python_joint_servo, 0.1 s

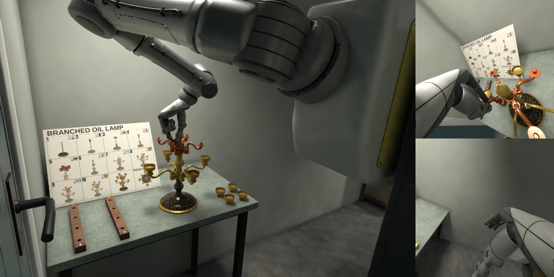R joints 66 89 -47 115 -103 74 -125, 564 -321 468, 2 7 -100, 99 -13 1, 104, tips 9 -10 133, 25 112 135, 7 113 135, -11 113 131. L joints 92 60 -107 130 63 -86 141, 563 232 280, -12 -3 -99, -65 -75 10, 0, tips 17 -41 134, 17 -61 135, 7 -49 67, -11 -47 60. Torso joints 807. Base. Camera -258 509 543, 86 -43 -28, -43 -90 5
right.servo_j([1.151, 1.549, -0.812, 2.008, -1.798, 1.284, -2.174])
right.gripper.move(0.104)
right.move_thumb(0.009, -0.010, 0.133)
right.move_index(0.025, 0.112, 0.135)
right.move_middle(0.007, 0.113, 0.135)
right.move_ring(-0.011, 0.113, 0.131)
left.servo_j([1.608, 1.043, -1.870, 2.264, 1.101, -1.498, 2.467])
left.gripper.move(0.000)
left.move_thumb(0.017, -0.041, 0.134)
left.move_index(0.017, -0.061, 0.135)
left.move_middle(0.007, -0.049, 0.067)
left.move_ring(-0.011, -0.047, 0.060)
torso.move(0.807)
base.move(0.000, 0.000, 0.000)

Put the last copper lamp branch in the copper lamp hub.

left.servo_j([1.602, 1.040, -1.872, 2.262, 1.095, -1.497, 2.469])
left.move_thumb(0.021, -0.057, 0.128)
left.move_index(0.020, -0.047, 0.130)
